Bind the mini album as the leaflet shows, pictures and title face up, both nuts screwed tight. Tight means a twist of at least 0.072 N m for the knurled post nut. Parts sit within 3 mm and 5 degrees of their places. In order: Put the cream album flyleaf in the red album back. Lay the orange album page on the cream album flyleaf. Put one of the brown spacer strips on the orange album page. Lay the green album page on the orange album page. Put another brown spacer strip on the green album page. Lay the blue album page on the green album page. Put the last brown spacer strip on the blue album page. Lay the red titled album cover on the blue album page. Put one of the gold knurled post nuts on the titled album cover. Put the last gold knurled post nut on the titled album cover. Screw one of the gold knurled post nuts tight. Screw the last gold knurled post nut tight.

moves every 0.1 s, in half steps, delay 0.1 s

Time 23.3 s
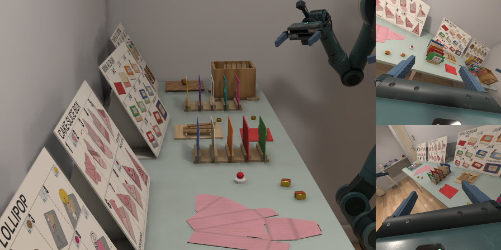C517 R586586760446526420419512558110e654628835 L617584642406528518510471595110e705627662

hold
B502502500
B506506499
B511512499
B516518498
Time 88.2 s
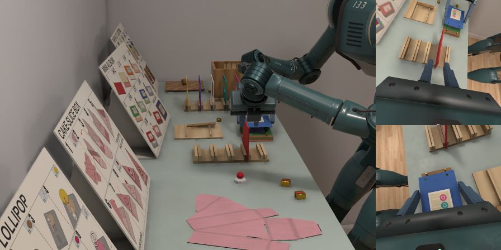C517 R552640715499577436400500501093e605617800 L539619647499571571600500502026e607604585

R501506478
R500506471
R499506475500502500500
R501506486
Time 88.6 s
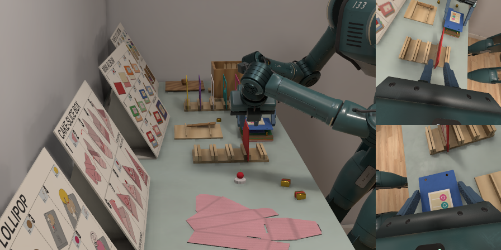C517 R552641710499577436400500502093e604619796 L539619647499571571600500502026e607604585

R501510494
R500512500
R500510500
R500506500
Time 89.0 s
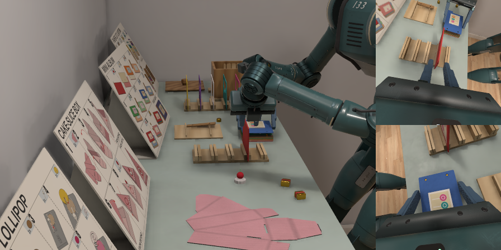C517 R552643709498577436400500502093e604620795 L539619647499571571600500502026e607604585

hold
hold
R500500500
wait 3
R500502500
R500506500498498500500
R500508500
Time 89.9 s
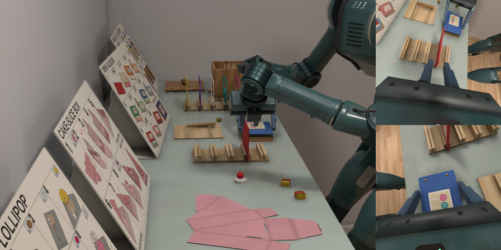C517 R552644709498577436400500502093e605620795 L539619647499571571600500502026e607604585

R498508500
hold
R500502500
hold
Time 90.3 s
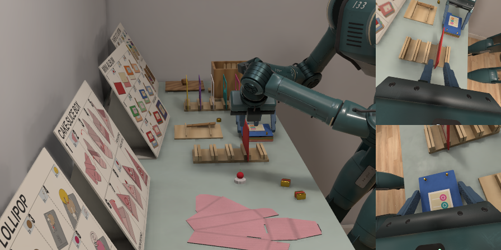C517 R552645709499576435400500501093e605620795 L539619647499571571600500502026e607604585

hold
R500500500500500500510
R500500500500500500509
hold
hold
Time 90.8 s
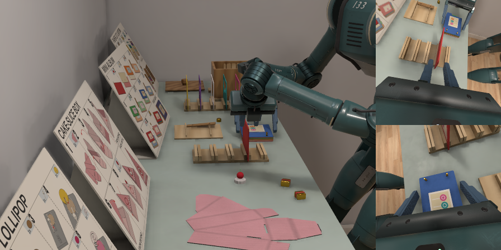C517 R552645709499576435400500501102e605620795 L539619647499571571600500502026e607604585

R500496502500500500508
R501482504
R499466506500502500460
R490456510502512498460
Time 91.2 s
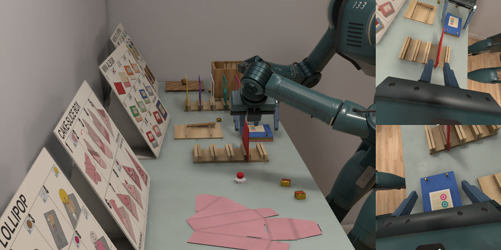C517 R552642710499576435400500502109e604619796 L539619647499571571600500502026e607604585

R482454517505520497460
R473470519505528495460
R470490518506534493460
R468500516506536493460
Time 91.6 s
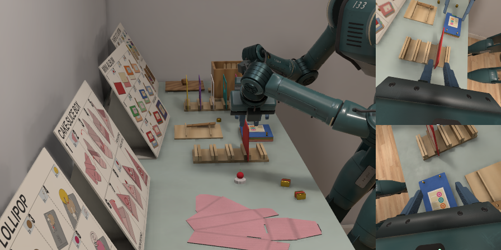C517 R547635713489579440402503522073e602618797 L539619647499571571600500502026e607604585

R468502516506536493462e500508490
R468502518506538493500
R470502518506538493500
R470500518505536495500
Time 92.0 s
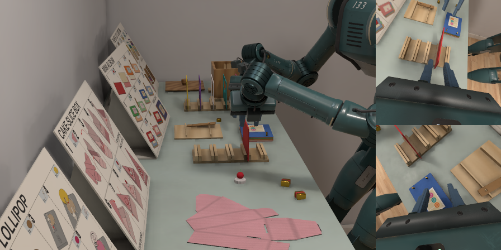C517 R540636717478582447412506547037e602619795 L539619647499571571600500502026e607604585

R470500518505536495500
R470502518506536493500
R470502518508536493500
R469502520508536493500
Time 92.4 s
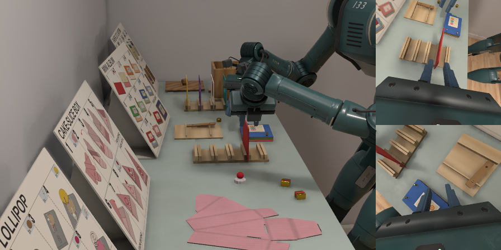C517 R533636721469585458428508569035e600619792 L539619647499571571600500502026e607604585

R470502518506536493500
R472502518506536493500
R472500518506536493500
R471500520508536493500
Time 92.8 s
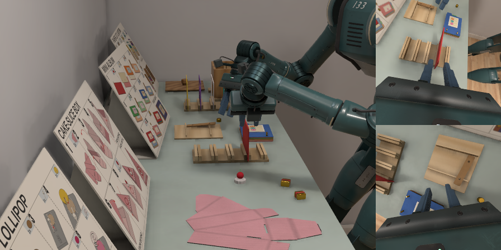C517 R527636725464588471450508586035e596619788 L539619647499571571600500502026e607604585

R471500520508536493500
R472502518506536493500e473486492
R473502519506536493500e467476501
R473500521506536493500e465472501
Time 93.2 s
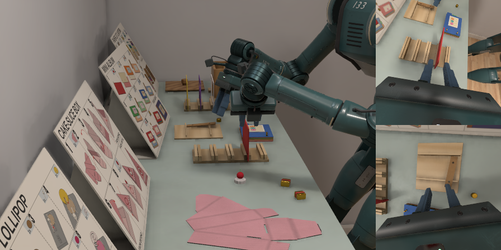C517 R521636729462591485475505597035e590617786 L539619647499571571600500502026e607604585

R473500519506536493500e466474497
R473500519505536495500e466472497
R476500517505532495500e470474498
R483500513505524495500e476478497
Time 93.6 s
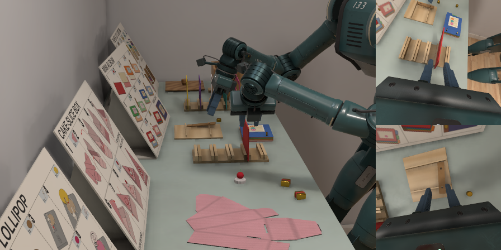C517 R515636733464593499501502600035e583611785 L539619647499571571600500502026e607604585

R490500508503516497500e484484499
R495500505e489486504
Re492488507
R498500500500500500500
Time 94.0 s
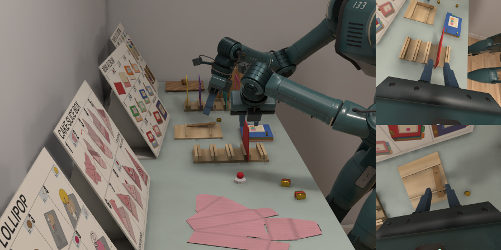C517 R514636734466594502508501600035e581608786 L539619647499571571600500502026e607604585

hold
R500500500
hold
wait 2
R492512500501502494494e489486502
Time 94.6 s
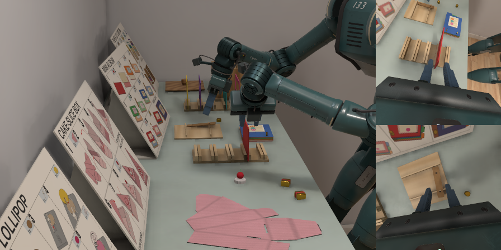C517 R514636734466594502509501600035e581608786 L539619647499571571600500502026e607604585

R484524501500502490500e480476500
R477532503499502485500
R477538503499500485500
R482536500498500491500
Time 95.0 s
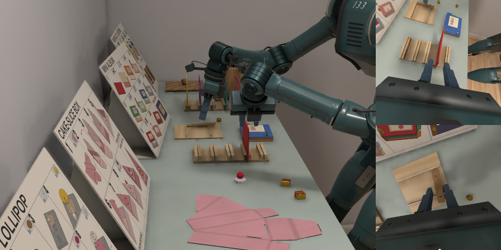C517 R509643735475597503510500599029e577605784 L539619647499571571600500502026e607604585

R488530499499500496500
R494518501
hold
hold
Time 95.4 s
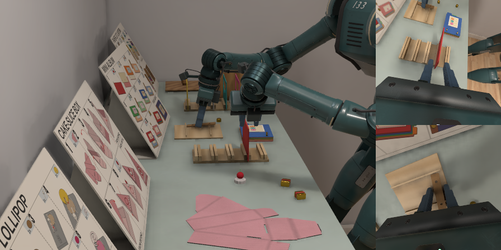C517 R507647735477597502510500599029e576605782 L539619647499571571600500502026e607604585

R500500500500500500486
hold
hold
hold
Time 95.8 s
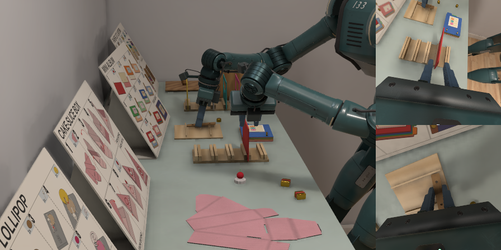C517 R507647735477597502510500599019e576605782 L539619647499571571600500502026e607604585

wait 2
R506482499
R515462497
R535446489500498502500
R558444479501498504500e502486529
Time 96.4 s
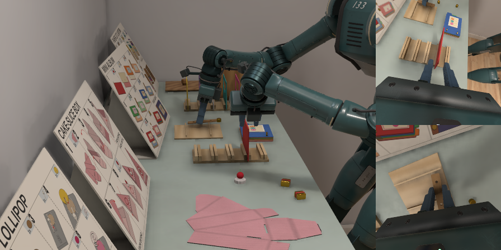C517 R510642734476597502510500600019e576604784 L539619647499571571600500502026e607604585

R580464468501496506500e507484536
R596488461501494506500e509488533
R603502457501494506500e509490526
R604504455501494506500e501488516
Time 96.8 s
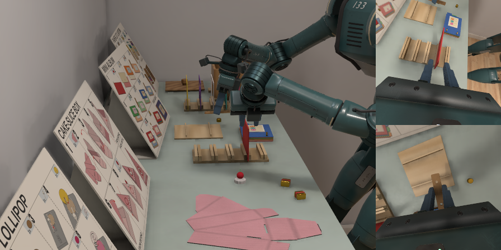C517 R528635727471596502506500600019e578601791 L539619648499571571600500502026e607604585

R599502456501494506500e490480508
R592506460501494506500e488486498
R563518474e497500493
R532528486e505510495
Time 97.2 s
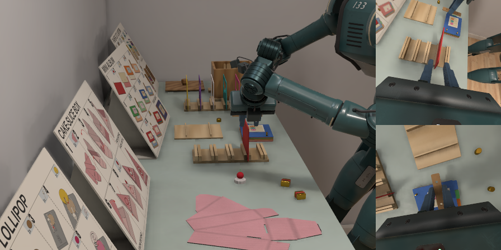C517 R548636719466594501502500600019e577599791 L539619647499571571600500502026e607604585

R511524494
R504512499
R502504500
R500502500
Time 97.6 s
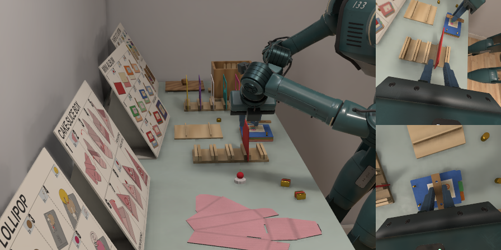C517 R550640718466594501502500600019e578601791 L539619647499571571600500502026e607604585

hold
hold
hold
R501500488 L499512512
R500500473e482494478 L501524525
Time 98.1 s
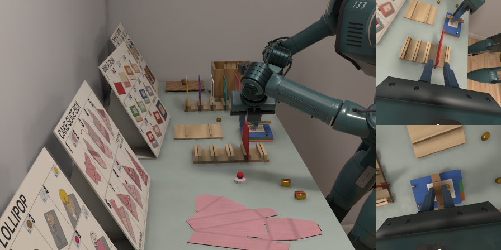C517 R550641718466594501502500600019e577601790 L539619648499571571600500502026e607604586

R498502461e472486468 L501538535500500502500
R499502457500498502500e473490462 L501544541
R500502453e474490460 L500540539
R497502454e474484460 L500530531
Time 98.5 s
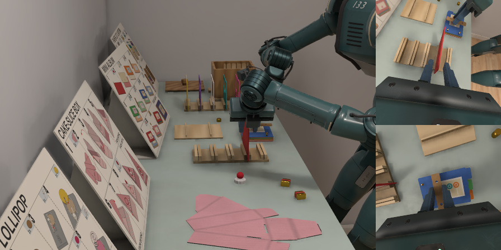C517 R550641710466594501502500600019e573599784 L539626654498571571600501502026e607608588

R498502461e479488463 L499516516
R501504467
R500506482
R499508494
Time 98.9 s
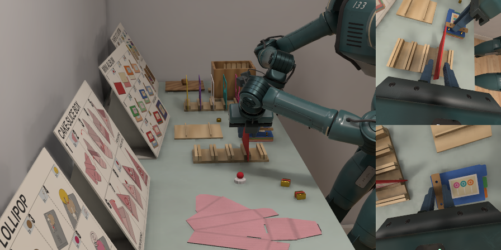C517 R550642701465594501501500600019e569597776 L539630658498571571600501502026e607610591

R500510500
R500510500
R500508500
R500506500
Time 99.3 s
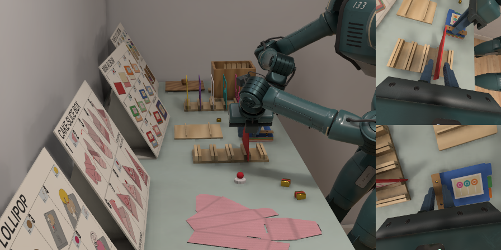C517 R549644701465594500501500600019e569598776 L539630658498571571600501502026e607610591

hold
hold
L502500500500500500474
hold
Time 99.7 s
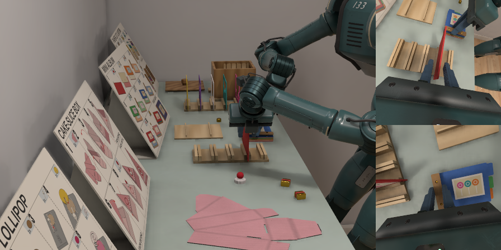C517 R549644701465594500501500600019e569598776 L539630658498571571600501502026e607610591

L500500500
hold
hold
hold
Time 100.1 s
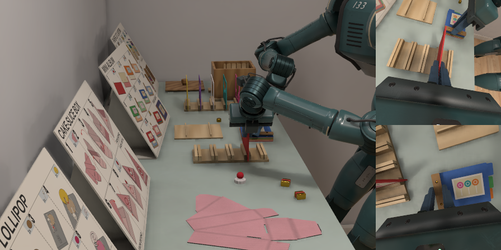C517 R549644701465594500501500600019e569598776 L539630658498571571600501502003e607610591

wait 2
R500502500
R500504502
R500504502
R500504500
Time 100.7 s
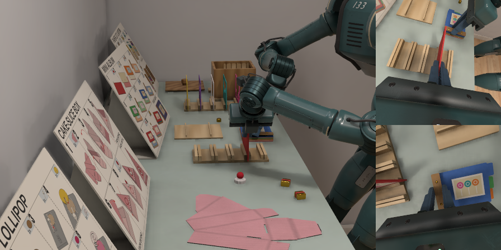C517 R549645701465594500501500600019e569599776 L539630658498571571600501502003e607610591

hold
hold
hold
R500500500500500500510
R500500500500500500509
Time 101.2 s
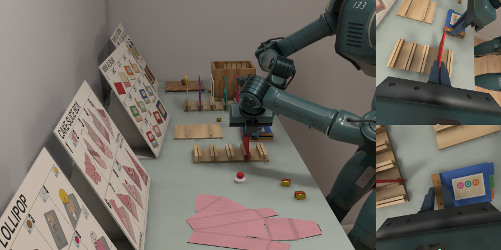C517 R549645701465594500501500600019e570599776 L539630658498571571600501502003e607610591

hold
hold
R501492504
R500476508
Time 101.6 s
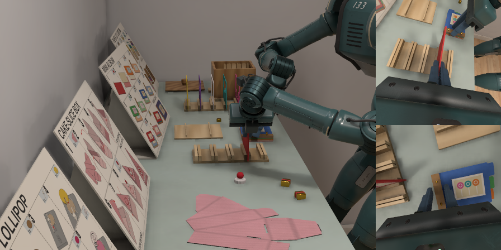C517 R549645702465594500501500600028e569599776 L539630658498571571600501502003e607610591

R497452516500496500500
R489428522501490504500
R482418525502482509540
R475422519503474513540
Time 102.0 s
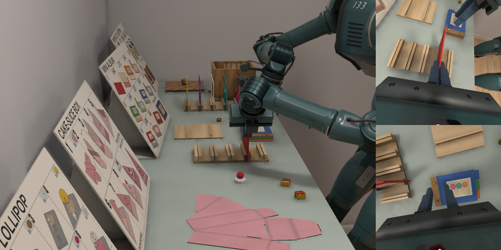C517 R548633705463593499496500600028e568594779 L539630658498571571600501502003e607610591

R470426516505468515540
R468426516505466517540
R468428516503466517540
R470430514503466515540
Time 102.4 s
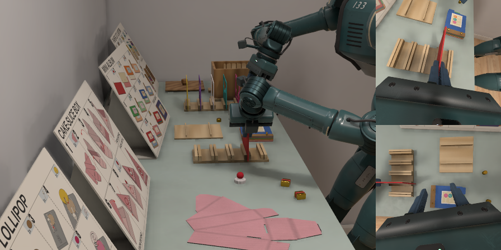C517 R541615709453588490470494595066e566582788 L539630658498571571600501502003e607610591

R473432513505466515540
R475436511505468515535
R478444510503468517500
R482452506503468517500
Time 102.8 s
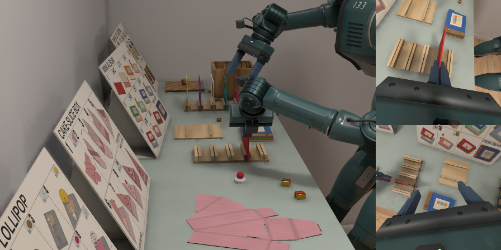C517 R536602712447582481449487585102e568574795 L539630658498571571600501502003e607610591

R485458505503466517500 L500490500
R489464502505466515500 L500472500
R492472500505468515500 L500446500
R497480497503468517500 L498420500
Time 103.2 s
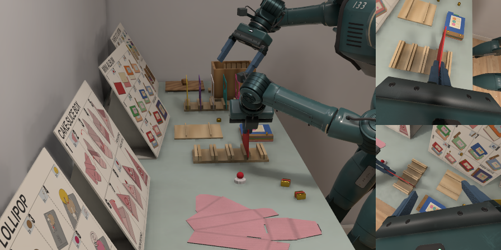C517 R533594712444577469432478569110e571571801 L539624658498571571600501502003e606608590

R501488494503466517500 L498402500500500498500
R504494493503466515500e519494525 L500392502e458470503
R508500490503468515500 L499408514502498490500
R511506488503468517500 L497440532503494476500
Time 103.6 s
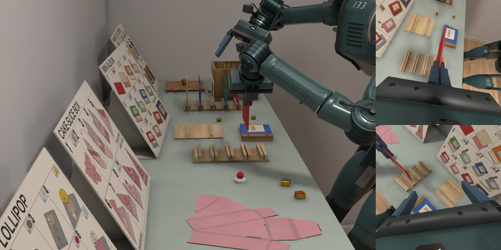C517 R534592711444572458421469553110e574570805 L539605659499571571600500502003e600603589

R513510486503466517500 L495474544505492466500
R513512488503466515500 L494496550506492464500
R513512486505466515500 L494506550506490464500
R515512487505466515500 L494508550504490464500
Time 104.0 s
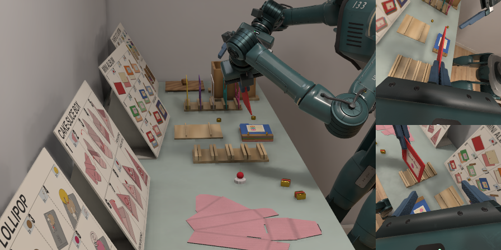C517 R537595708448566445415456528110e579572810 L538601669513566574596472508003e588601598

R515510487503468515500 L494508548504490464500
R515512487503468517500 L496508548506490462500
R515512487503466517500 L494508548506490462500
R515512487503466515500 L494508550506492464500
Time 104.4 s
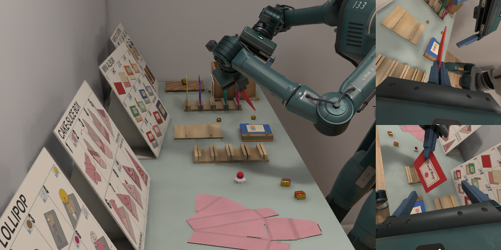C517 R540597705454562436416447509110e581573812 L537602678524559577585450512003e584602604

R515512489503468515500 L494506550503492466500
R515512489503470515500 L494506546503490466500
R512510490503474513500 L494506538504492472500
R509506494502480509500 L496504528504494480500
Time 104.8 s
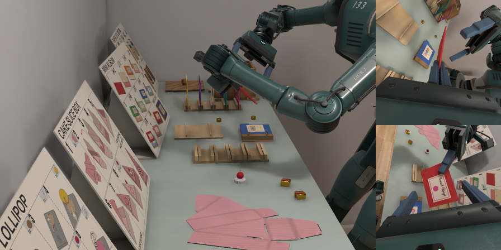C517 R543600702464559427423437487110e584573814 L536604689534549580567428515003e580604614

R505504497501488504500e500488502 L497502516502496488500
R502502498 L498500508501498494500
hold
hold
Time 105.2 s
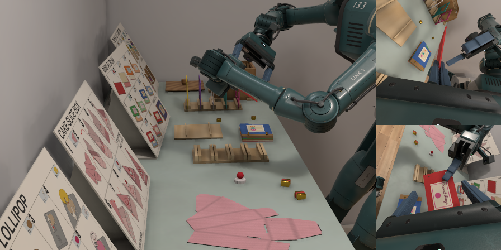C517 R544600702467558426425436482110e584572814 L535604692536545582563424515003e579604615

hold
R500500498
hold
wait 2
R496508491502498500500
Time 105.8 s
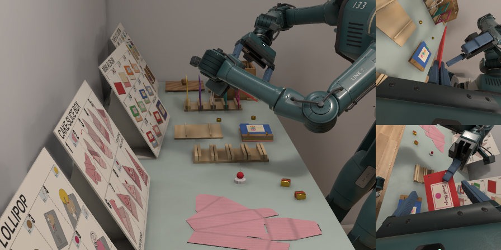C517 R544600702467558426425436482110e584572814 L535604692535546582563424515003e579604615

R490518479
R483526472
R482530470
R480528477
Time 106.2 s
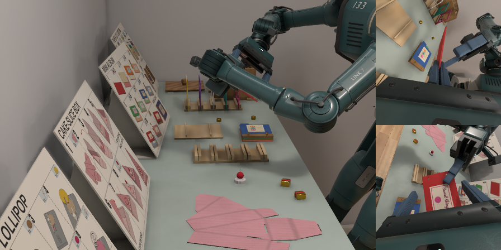C517 R541605696468559426426436481110e579575809 L535604691535546582563424515003e579604615

R483522486502498500500
R491512494
R498504498500500500500
R500500500
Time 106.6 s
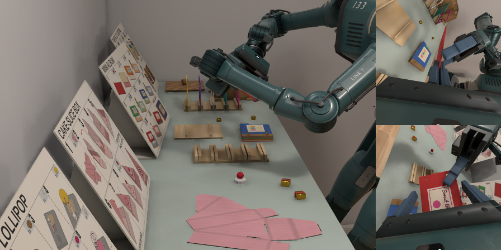C517 R539608694469560426426436480110e577577807 L535604691535546582563424515003e579604615

R500500500500500500480
hold
R500500500
hold
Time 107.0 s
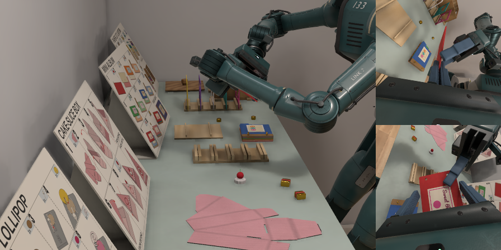C517 R539608694468559426426436480094e577577807 L535604692536546582563424515003e579604615

L500500500
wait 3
L500500500500500500513
hold
hold
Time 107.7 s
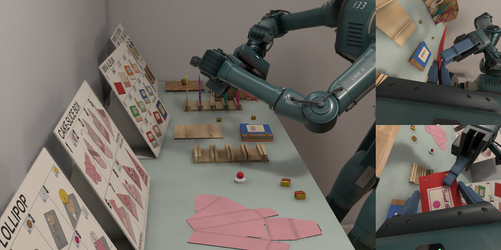C517 R539608694468560426426436480093e577577807 L535604692536546582563424515014e579604615

hold
L496496491500500500510
L490488478
L483478455498500502500
